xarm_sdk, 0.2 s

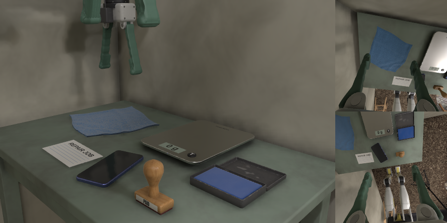R 512 -24 283, 0 0 -100, 0 -100 0, 124. L 747 289 148, 0 -1 -100, -1 -100 1, 124. Camera 206 -439 292, 67 68 -29, 71 -70 0
right.set_servo_cartesian([512.2, -24.2, 283.2, -180.0, -0.1, -0.1])
right.set_gripper_position(850)
left.set_servo_cartesian([746.6, 289.2, 148.2, 179.5, -0.1, -0.5])
left.set_gripper_position(850)

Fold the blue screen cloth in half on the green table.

right.set_servo_cartesian([512.2, -24.2, 283.0, -180.0, -0.1, -0.1])
left.set_servo_cartesian([749.5, 284.9, 143.2, 178.4, 0.2, -1.5])
